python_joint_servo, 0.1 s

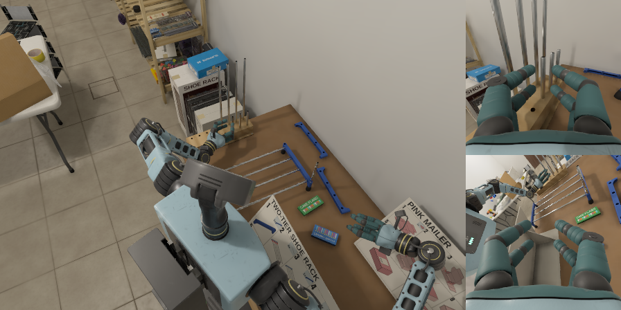R joints 35 59 -24 93 -49 88 -119, 452 -210 302, -10 92 -38, 74 -18 -64, 34, tips 19 -25 131, 19 25 131, -19 25 131, -19 -25 132. L joints 45 79 -99 97 120 63 61, 511 495 125, 96 26 0, 26 -96 0, 23, tips 19 20 131, 19 -20 131, -19 -20 131, -19 20 131. Torso joints 718. Base. Camera -133 -288 1273, 38 45 -81, 75 -66 -1
right.servo_j([0.613, 1.024, -0.412, 1.615, -0.855, 1.535, -2.069])
right.gripper.move(0.034)
right.move_thumb(0.019, -0.025, 0.131)
right.move_index(0.019, 0.025, 0.131)
right.move_middle(-0.019, 0.025, 0.131)
right.move_ring(-0.019, -0.025, 0.132)
left.servo_j([0.779, 1.383, -1.722, 1.687, 2.086, 1.098, 1.065])
left.gripper.move(0.023)
left.move_thumb(0.019, 0.020, 0.131)
left.move_index(0.019, -0.020, 0.131)
left.move_middle(-0.019, -0.020, 0.131)
left.move_ring(-0.019, 0.020, 0.131)
torso.move(0.718)
base.move(0.000, 0.000, 0.000)

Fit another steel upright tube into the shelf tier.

right.move_thumb(0.019, -0.026, 0.131)
right.move_index(0.019, 0.026, 0.131)
left.servo_j([0.812, 1.340, -1.707, 1.610, 2.102, 1.042, 1.070])
left.gripper.move(0.024)
left.move_thumb(0.019, 0.021, 0.131)
left.move_ring(-0.019, 0.019, 0.130)
